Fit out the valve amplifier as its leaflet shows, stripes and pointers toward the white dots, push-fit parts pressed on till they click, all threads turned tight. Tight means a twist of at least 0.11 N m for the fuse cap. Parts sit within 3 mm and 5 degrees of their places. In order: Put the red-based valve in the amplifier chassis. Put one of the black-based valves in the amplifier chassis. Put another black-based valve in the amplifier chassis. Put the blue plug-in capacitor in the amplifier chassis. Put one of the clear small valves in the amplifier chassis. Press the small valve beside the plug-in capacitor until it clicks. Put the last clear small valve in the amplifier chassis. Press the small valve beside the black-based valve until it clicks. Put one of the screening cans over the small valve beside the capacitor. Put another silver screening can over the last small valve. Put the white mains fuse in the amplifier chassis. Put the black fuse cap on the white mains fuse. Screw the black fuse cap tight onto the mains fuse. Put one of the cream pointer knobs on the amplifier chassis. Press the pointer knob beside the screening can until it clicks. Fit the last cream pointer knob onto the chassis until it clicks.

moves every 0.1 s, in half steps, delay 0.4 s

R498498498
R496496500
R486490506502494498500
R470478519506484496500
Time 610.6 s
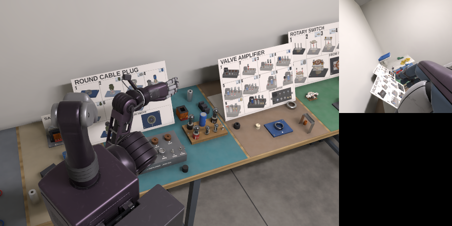C544 R502693496516532593598482489081t513490603i518589604m503590605r489590602l476588586e460743424

R449464531508474494500e508492522
R425448539510462492500e513488534
R401432544514452488500e513484542
R377420540518444480500e513478548
R355412531519436474500e517474554
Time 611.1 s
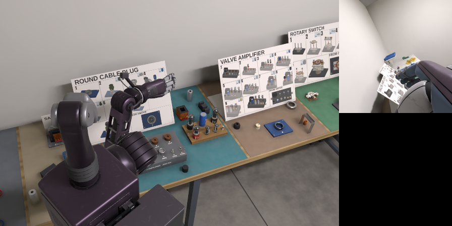C544 R497690499510529595598481496081t513490603i518589604m503590605r489590602l476588586e460742425

R332406515519428466500e523466560
R318412496521424458500e527460563
R307424472523422448500e531456563
R301446448525418438500e535450565
R309474426525418432500e541442565
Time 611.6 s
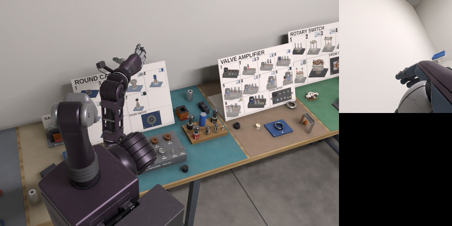C544 R466670509468519593585462537081t513490603i518589604m503590605r489590602l476588586e463737436

R320506410525420426500e545434565
R342534399524424420500e551424565
R376556400524432420500e553416561
R416566412525442428500e555410555
R451568433523454438500e557410545
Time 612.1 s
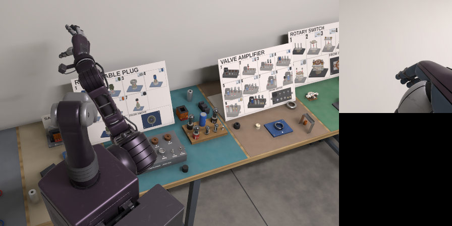C544 R415657497427534559515424563081t513490603i518589604m503590605r489590602l476588586e470725453

R477566454519464444500e557410537
R499562474515474452500e559410527
R518562492511482456500e558422517
R532562505505488460500e560428509
R542562517499494466500e564436503
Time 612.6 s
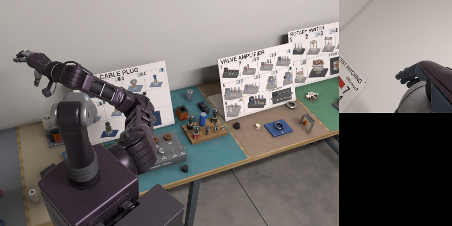C544 R390674476438571534438429534081t513490603i518589604m503590605r489590602l476588586e482703467

R552558523495498470500e558446495
R557552525493502474500e554456491
R554546523492504478500e550462491
R552540521490506482500e544474489
R546532517490506486500e538482489
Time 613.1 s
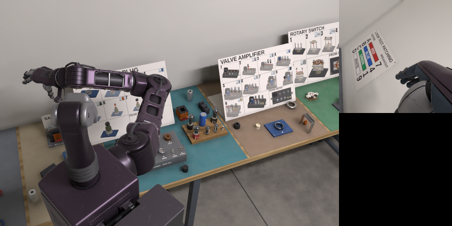C544 R398691477463587532414455522081t513490603i518589604m503590605r489590602l476588586e496684471

R538524513492506490500e530484491
R528520507494504492500
R520512504496504494500
R510508502
R502502500
